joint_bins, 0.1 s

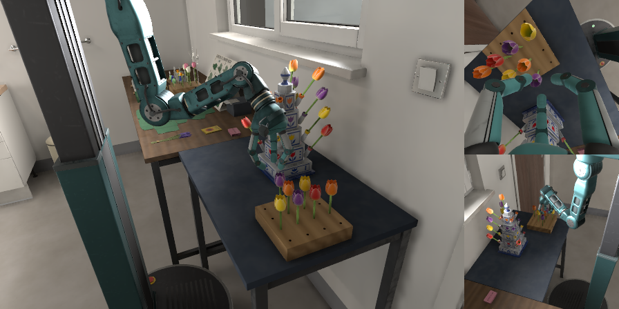R joints 22 0 116 -27 -78 -148, 388 -191 198, 3 -11 -99, -53 84 -11, 39, tips 0 -28 153, 24 14 153, -24 14 152. Torso joints 845. Base. Camera 138 -882 608, 18 87 -46, 97 -23 -7

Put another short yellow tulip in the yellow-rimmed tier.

144 135 118 139 131 119 67 128 128 128 128 128 128 128 128 128 128 128 128 128
